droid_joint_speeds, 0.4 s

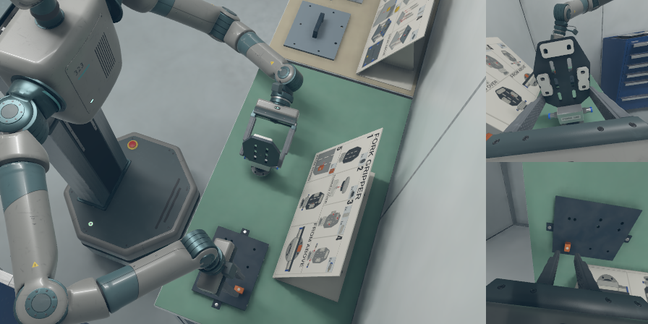R joints 87 57 -102 108 -113 65 -123, 648 -345 77, 33 0 -94, 0 100 0, 36. L joints 32 31 -35 96 -74 62 -65, 586 24 101, 1 -96 -28, -100 -1 -1, 106. Torso joints 757. Base. Camera 770 -591 1415, -16 40 -90, 94 35 -1

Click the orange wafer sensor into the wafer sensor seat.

[-0.10, 0.00, -0.02, -0.01, -0.12, -0.08, 0.08, 0.72, -0.01, -0.02, 0.00, -0.07, 0.04, 0.05, -0.09, 0.26, 0.000, 0.000, 0.000, 0.000]
